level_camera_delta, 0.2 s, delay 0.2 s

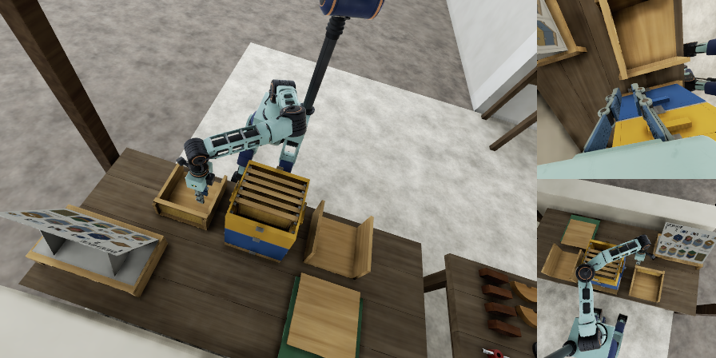R -124 943 510, 1 100 0, 28 -1 96, 25. Base. Camera 1228, 12 83 54, 99 -15 0

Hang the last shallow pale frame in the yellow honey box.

R432573515500500501500 B500500500
